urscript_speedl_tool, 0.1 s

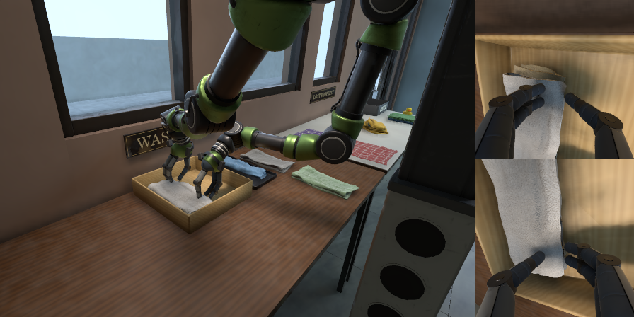R -98 492 795, -25 94 -24, 63 34 70, 29, tips 0 -24 146, 12 23 147, -12 23 147. L -225 491 904, -25 95 -20, 63 32 71, 30, tips 0 24 146, 12 -23 147, -12 -23 147. Base. Camera 546, 2 41 91, 100 -4 0

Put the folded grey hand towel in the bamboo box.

speedl(in_tool([0.001, -0.008, -0.025, -0.05, 0.02, -0.01]), a=5) # right
rq_move(195) # right
set_thumb([0.000, 0.000, 0.000]) # right
set_index([0.000, 0.000, 0.000]) # right
set_middle([0.000, 0.000, 0.000]) # right
speedl(in_tool([0.002, -0.003, -0.030, -0.04, -0.02, 0.00]), a=5) # left
rq_move(195) # left
set_thumb([0.000, 0.000, 0.000]) # left
set_index([0.000, 0.000, 0.000]) # left
set_middle([0.000, 0.000, 0.000]) # left
set_base([0.000, 0.000, 0.00])
